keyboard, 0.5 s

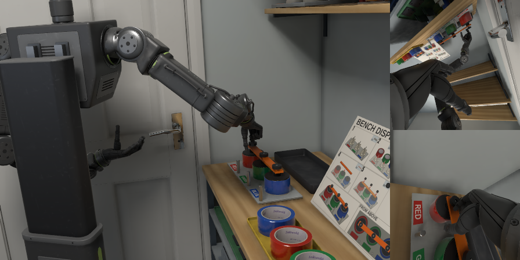R 169 501 1550, 0 100 0, 52 0 85, 24, tips 13 12 105, 12 62 105, 6 36 62, -8 34 55, -18 33 50. L -257 402 1471, 46 -88 16, -88 -41 25, 81, tips 13 10 103, 18 -89 104, 3 -90 105, -11 -90 102, -24 -88 86. Base. Camera 607, -2 27 96, 100 7 0

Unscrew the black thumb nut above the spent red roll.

R> d9 f1 w8 z7 index 1 3 0 L> d1
